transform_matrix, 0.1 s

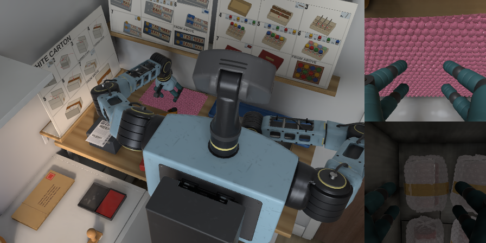R 294 40 946, -8 22 -97, 100 3 -7, 76, tips 19 -45 130, 19 47 131, -19 47 131, -19 -46 131. L 585 408 898, 29 -1 -96, 4 100 0, 46, tips 18 31 131, 19 -31 131, -19 -31 131, -19 31 131. Base. Camera -452 -136 1993, 61 29 -74, 42 -91 -1
right matrix: -0.016 0.997 -0.077 0.294 0.974 0.032 0.222 0.040 0.224 -0.071 -0.972 0.946; gripper: 0.076; thumb: 0.019 -0.045 0.130; index: 0.019 0.047 0.131; middle: -0.019 0.047 0.131; ring: -0.019 -0.046 0.131
left matrix: -0.957 0.036 0.289 0.585 0.034 0.999 -0.011 0.408 -0.289 0.000 -0.957 0.898; gripper: 0.046; thumb: 0.018 0.031 0.131; index: 0.019 -0.031 0.131; middle: -0.019 -0.031 0.131; ring: -0.019 0.031 0.131
base: 0.000 0.000 0.000

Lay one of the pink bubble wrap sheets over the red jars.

right matrix: -0.019 0.997 -0.068 0.300 0.976 0.033 0.217 0.029 0.218 -0.063 -0.974 1.009; thumb: 0.019 -0.047 0.131; index: 0.019 0.046 0.131
left matrix: -0.955 0.034 0.294 0.586 0.033 0.999 -0.006 0.408 -0.295 0.004 -0.956 0.884; thumb: 0.019 0.031 0.131; index: 0.019 -0.030 0.131; middle: -0.019 -0.030 0.131; ring: -0.019 0.030 0.131
